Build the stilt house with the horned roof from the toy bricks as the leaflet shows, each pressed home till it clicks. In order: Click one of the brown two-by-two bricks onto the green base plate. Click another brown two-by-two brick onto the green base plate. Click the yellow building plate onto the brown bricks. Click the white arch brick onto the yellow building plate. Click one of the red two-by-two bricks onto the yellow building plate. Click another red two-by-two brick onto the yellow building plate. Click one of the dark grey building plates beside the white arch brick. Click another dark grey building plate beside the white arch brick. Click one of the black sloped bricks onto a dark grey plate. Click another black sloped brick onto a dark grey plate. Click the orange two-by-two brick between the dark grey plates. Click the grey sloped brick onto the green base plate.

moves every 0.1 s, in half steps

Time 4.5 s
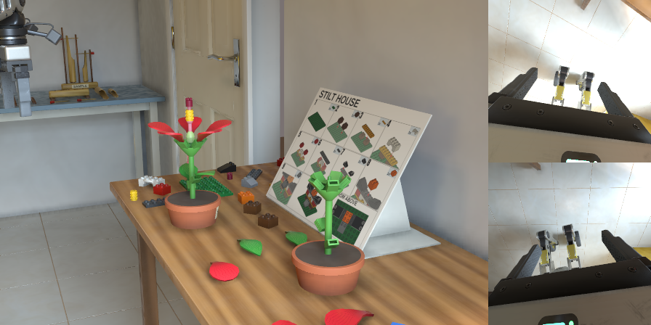C515 R387551550500600500556500417110e385509479 L356550619500600500556500417110e288507642

L500500500500500500460
L500494500500500500460
L500484500500500500460
L500468500500500500472
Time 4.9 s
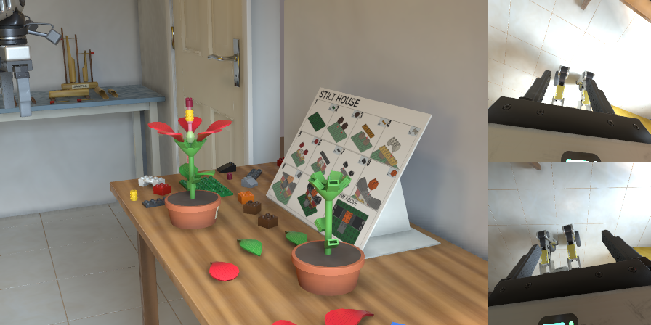C515 R387551550500600500556500417110e385509479 L356548619500600500556500417052e288507641

L500452500
L500452500
L499464498
L500480500
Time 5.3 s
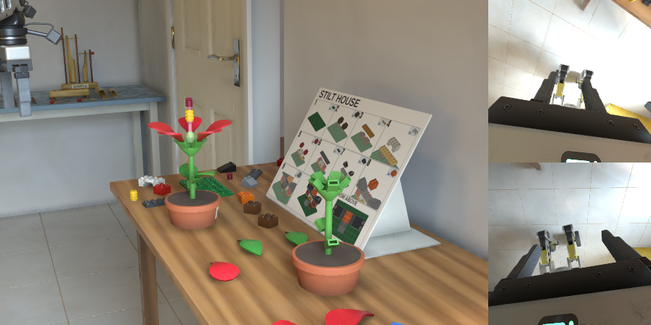C515 R387551550500600500556500417110e385509479 L356540619500600500556500417047e289505639

hold
hold
hold
B503500497
B510500490
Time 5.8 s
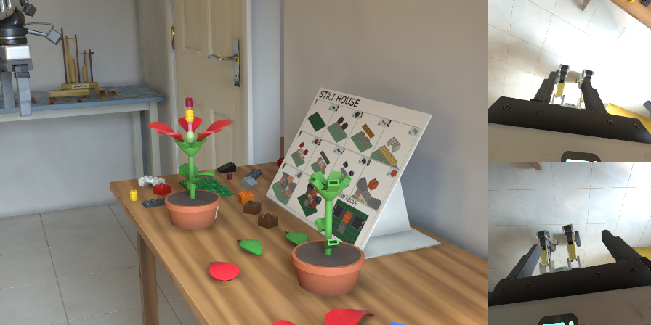C515 R388551550500600500556500417110e386509479 L357539619500600500556500417047e290504639

B521500479
B532499468
L504502498 B542498458
R502502499 B550498450
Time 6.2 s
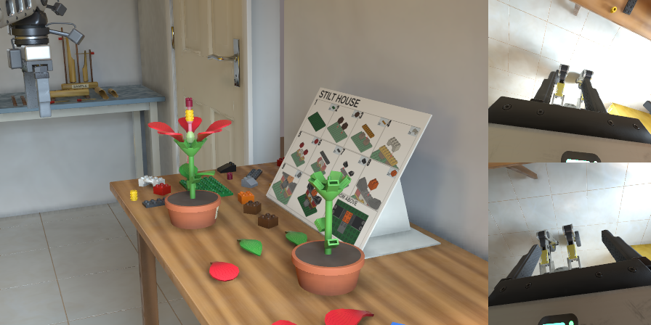C515 R401551547500600500547500412110e391509478 L377539619500600500547500412047e309504645

B557497443
R502500499 B562497438
B566496434
B568496431
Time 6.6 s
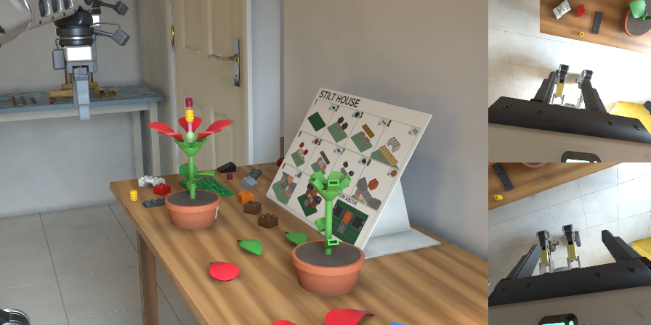C515 R425551539500600500530500404110e401509473 L415539614500600500530500405047e351504652

B569495431
R499500498 B567495432
B564496435
B560497439
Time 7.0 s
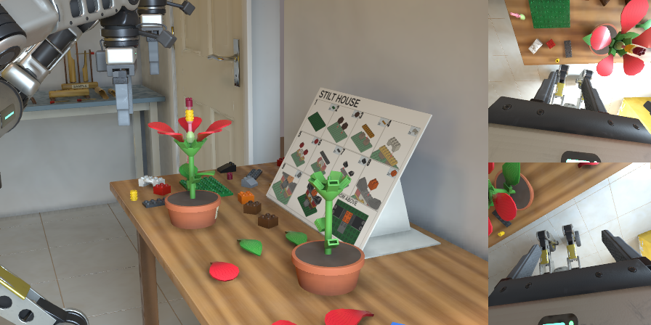C515 R448551525500600500510500401110e411509464 L453539601500600500510500401047e399504650

B554497446
B546498453
B537498462
R499500503 B528499472
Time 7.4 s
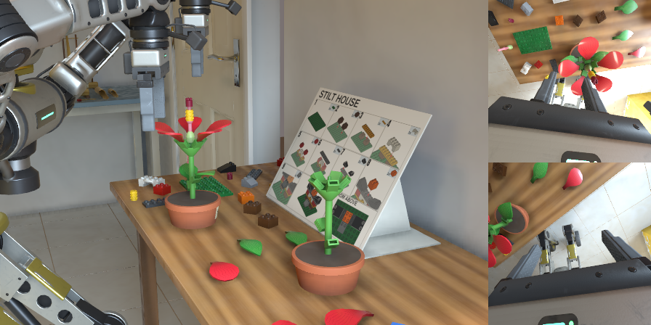C515 R460551514500600500498500400110e417509458 L475539589500600500498500400047e431504643

B518500483
L499498503 B507500491
L497498503 B500500489
R498498501 B499500476
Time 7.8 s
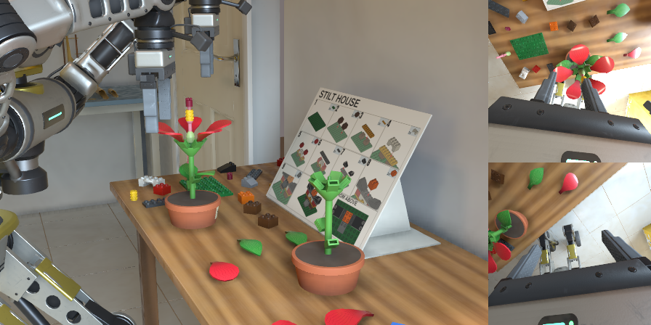C515 R462551510500600500493500400110e418509456 L480539584500600500493500400047e439504641

B500500459
R501500497 L503502497 B501500444
B500500436
B500500433
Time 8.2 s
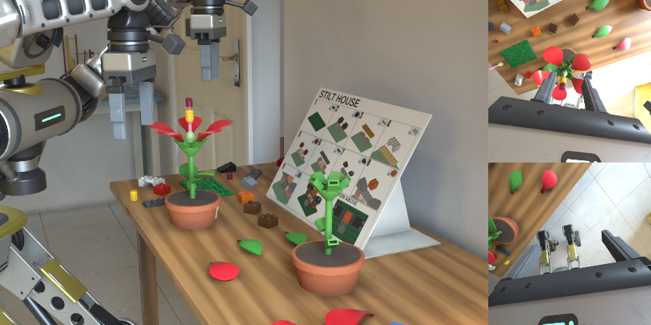C515 R453551496500600500476500403110e402509450 L483539566500600500477500403047e451504630

B500500436
B501500443
B500500456
B500500473
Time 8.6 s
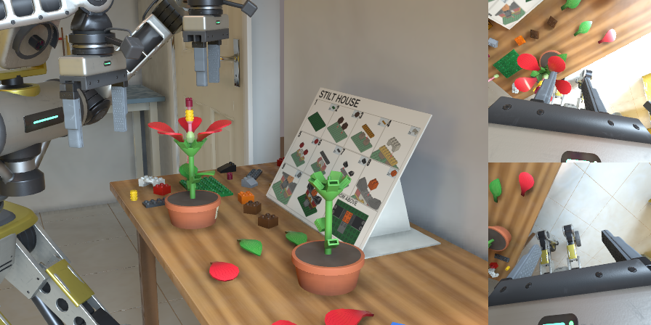C515 R443551485500600500463500407110e383509447 L482539550500600500463500407047e461504616

L499500503
R501500502 L500500504
hold
hold
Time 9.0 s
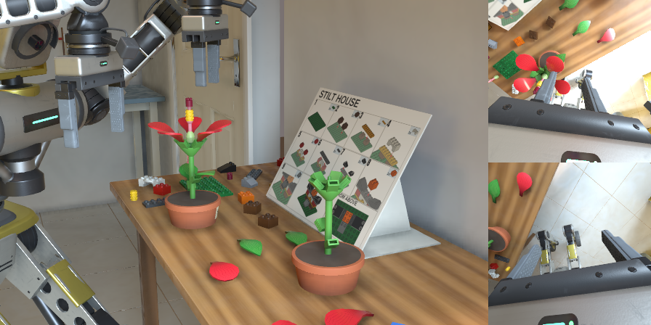C515 R442551484500600500461500408110e381509447 L482539549500600500461500408047e462504615

hold
hold
L506510504500492500500
L516524508500482500500
L532548515500464500500
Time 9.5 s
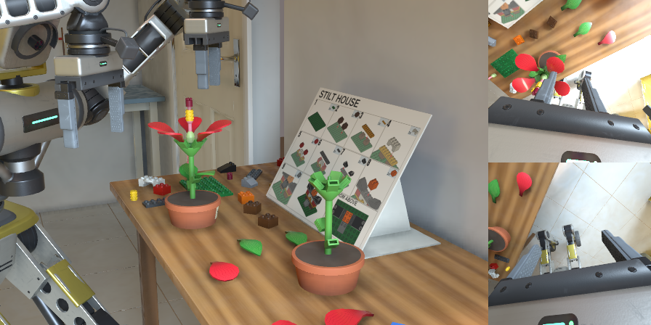C515 R441551484500600500461500408110e381509447 L483540549500600500465500406047e463505616

L544568523500450500500
L554584528500438500500
L560594530500434500500e515526522
L557600529500434500500e515526520
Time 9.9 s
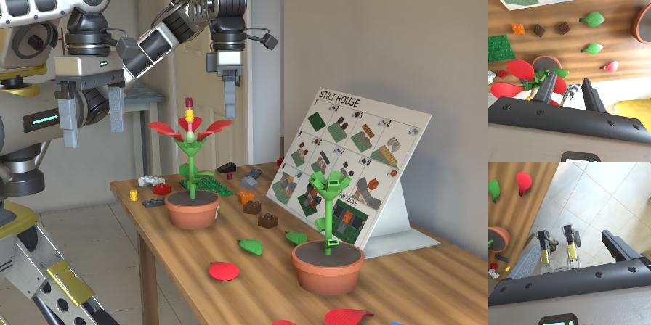C515 R442551484500600500461500408110e381509447 L493555554500600500503500400047e466511621

L553602528500438500500e518530517
L549606525500442500500e520534511
L546608522500446500500e523540508
L541608522499452498500e528554510
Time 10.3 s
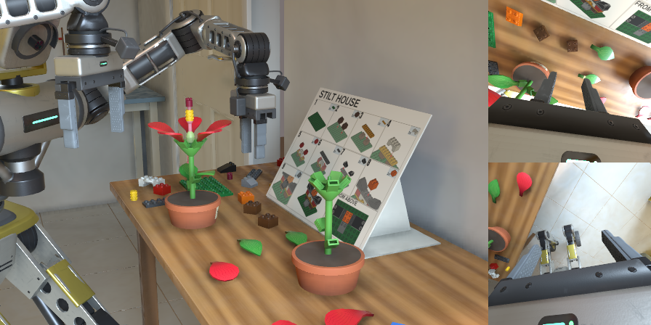C515 R442551484500600500461500408110e381509447 L504578560500600500546500411047e471518623

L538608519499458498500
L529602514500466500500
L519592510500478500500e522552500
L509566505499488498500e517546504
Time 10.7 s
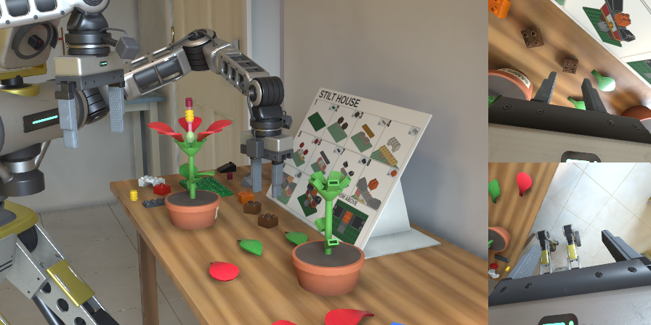C515 R441551484500600500461500408110e381509447 L511602563499600500570501429047e476530624

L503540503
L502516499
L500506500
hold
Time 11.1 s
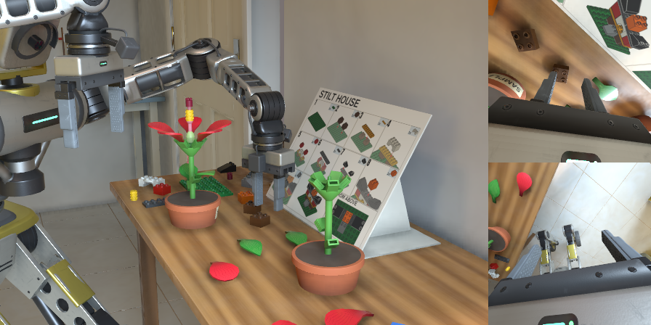C515 R442551484500600500461500408110e381509447 L512608564500600500572500430047e477533624

hold
hold
L486502502500496500540
L469506504501490502540
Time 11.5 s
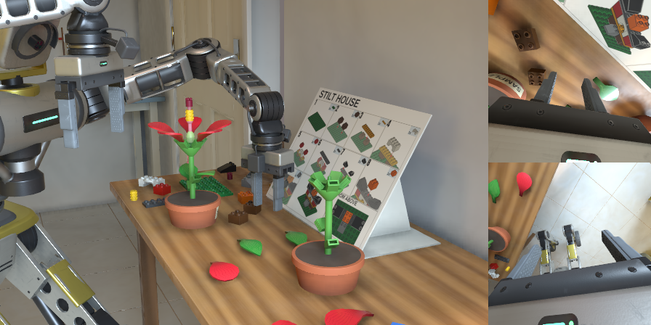C515 R442551484500600500461500408110e381509447 L511608564500600500573500431058e477533625

L461508505501488502540
L465508504500488500520
L477504503
hold
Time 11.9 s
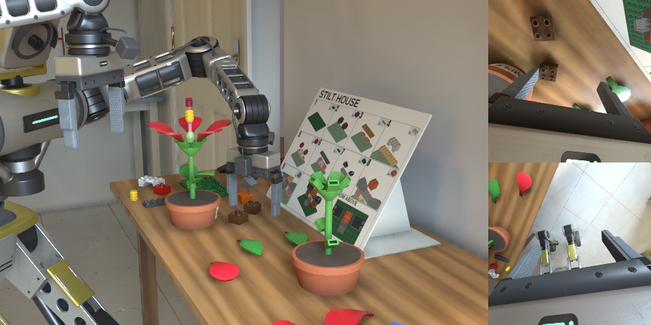C515 R441551484500600500461500408110e381509447 L504609565500600500578500437107e476532628

L500500500
hold
hold
L497496499489500509460
L497490497476498521460
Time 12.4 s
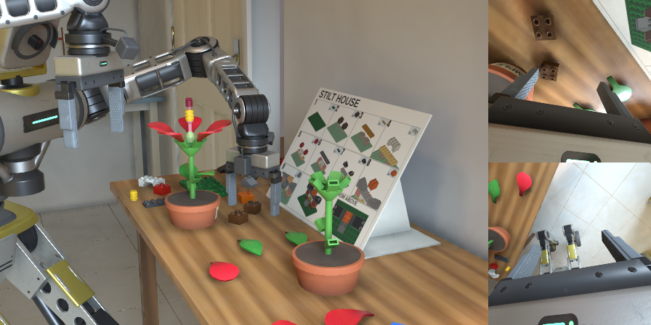C515 R441551484500600500461500408110e381509447 L503609565498600497578500437099e476533629

L494488502470498523460
L490492506470498523472
L481496512470498523500
L473500518472498522500
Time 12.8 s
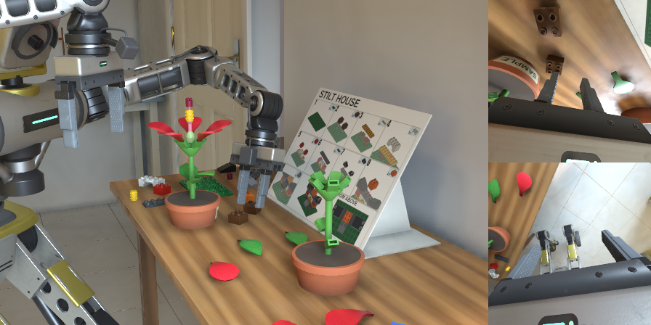C515 R442551484500600500461500408110e381509447 L501607566481595475579500438040e474539639

L468502522477498518500
L470506523482498514500e477516544
L483506516490500508500
hold
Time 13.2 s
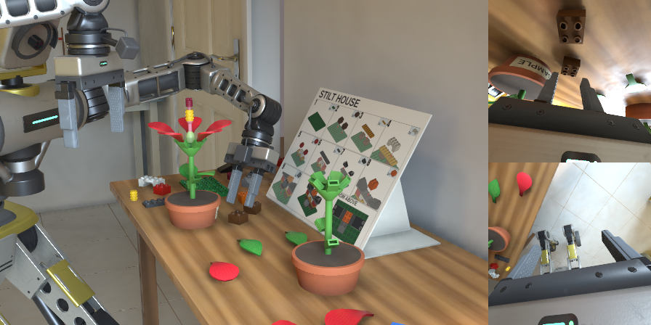C515 R441551485500600500461500408110e381509447 L496608570472588463579500439040e470543647

hold
L500500500500500500500
hold
hold
L500514500
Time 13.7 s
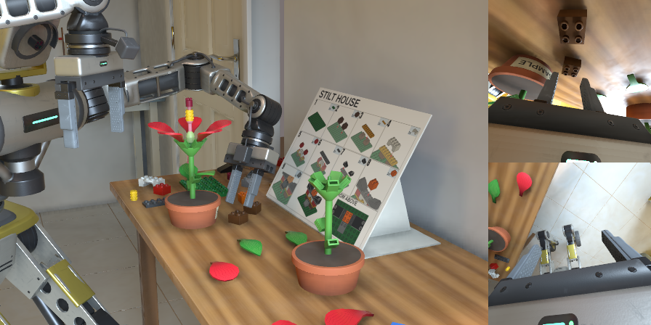C515 R442551484500600500461500408110e381509447 L496608570471588463579500439040e470543647

L500528500
L500534500
L500530500
L500520500
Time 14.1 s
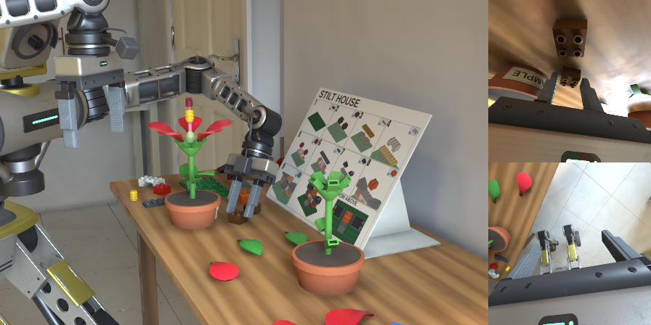C515 R442551484500600500461500408110e381509447 L496614570471588463579500439040e470546647

hold
hold
L500498500500500500460
hold
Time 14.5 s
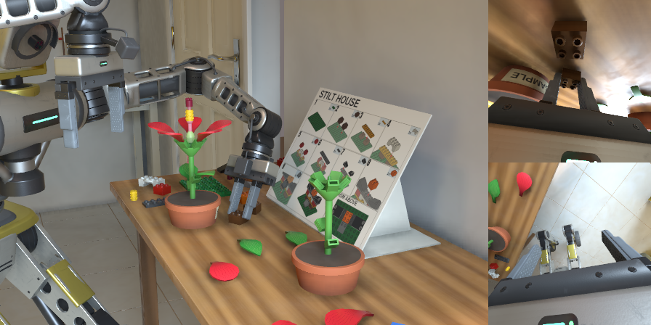C515 R442551484500600500461500408110e381509447 L496615570471588463579500439030e470546646

L500500500
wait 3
L500486500
L500468500500504500500
L503450503500516500500
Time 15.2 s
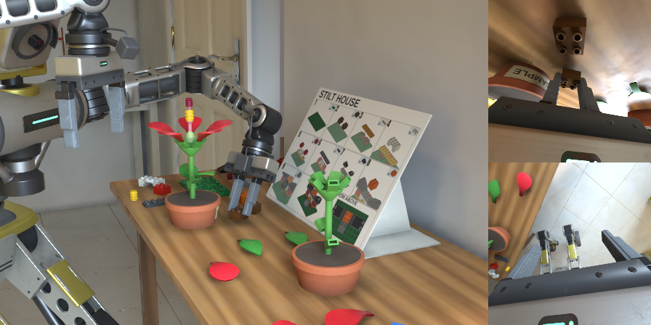C515 R442551484500600500461500408110e381509447 L496612570471588463579500438030e470545647

L507442508500530500500
L512446514500550500500
L515456520500568500500e523480452
L516462524501578502500
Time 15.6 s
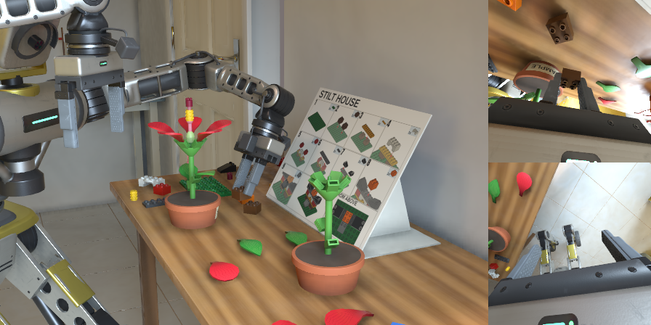C515 R441551484500600500461500408110e381509447 L498602573462588472559500419030e473542641

L518462527500580500500
L515468531500576500500
L510472530500568500500
L508482525500550500500
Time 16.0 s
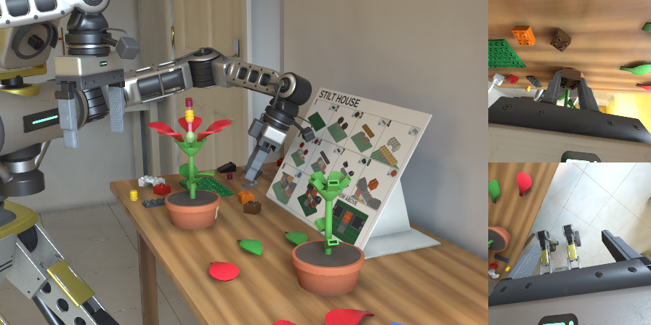C515 R442551484500600500461500408110e381509447 L501594579453588499501500400030e477540631

L505490517500532500500
L502496510502516499500
hold
hold
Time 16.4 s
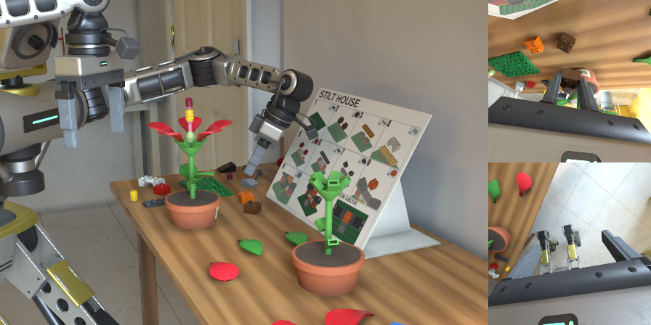C515 R441551484500600500461500408110e381509447 L502593582454588507486500401030e477539630

hold
B500500504
B500500514
B500500528
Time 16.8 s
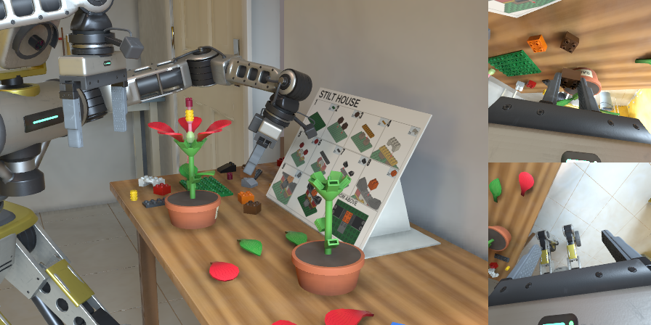C515 R443551486500600500464500407110e383509448 L501593585454588506488500401030e476539631

R501500502 L499500503 B500500542
B500500555
R501500502 B500500564
B500500571
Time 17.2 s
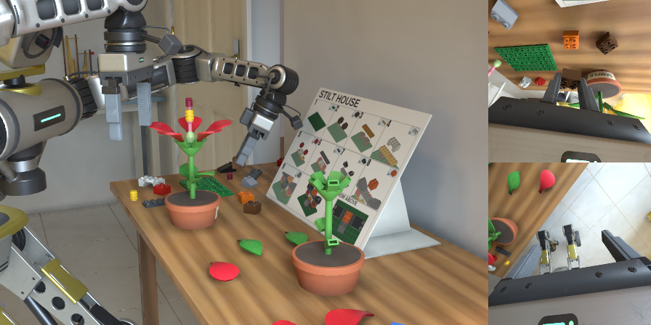C515 R455551499500600500480500402110e400509450 L495593606453588498505500400030e464539646

R501500502 L499500503 B500500574
B500500574
L500500500 B500500570
B500500563
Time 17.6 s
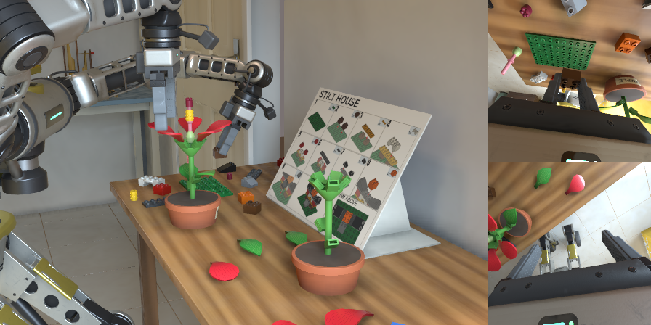C515 R466551518500600500501500400110e423509458 L482593631455588488527500404030e443539663

B500500554
B500500542
R499500498 B500500528
L501500497 B500500513
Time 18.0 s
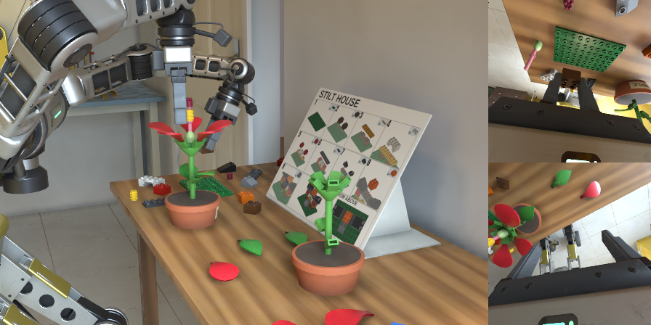C515 R470551528500600500512500401110e436509465 L474593642457588483537500407030e429539671

R500500496
hold
hold
hold
